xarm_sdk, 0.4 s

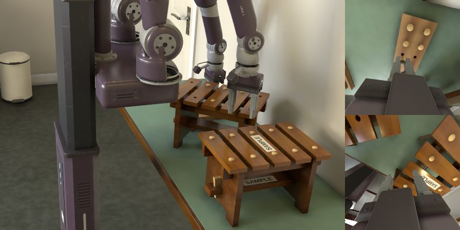R 320 -219 253, 0 1 -100, 72 -70 0, 56. L 469 297 75, 1 0 -100, 0 -100 0, 14. Base. Camera -352 -1385 842, 33 85 -42, 94 -34 5
right.set_servo_cartesian([320.2, -218.8, 252.8, -179.9, -0.4, 45.7])
right.set_gripper_position(510)
left.set_servo_cartesian([468.6, 296.6, 75.4, -180.0, -0.5, -0.2])
left.set_gripper_position(130)
base.move(0.0, 0.0, 0.0)

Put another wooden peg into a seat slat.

right.set_servo_cartesian([320.4, -218.7, 252.8, -179.9, -0.5, 45.7])
left.set_servo_cartesian([467.6, 291.9, 84.3, -180.1, 0.3, -0.2])
left.set_gripper_position(0)
base.move(0.2, -0.1, 0.0)
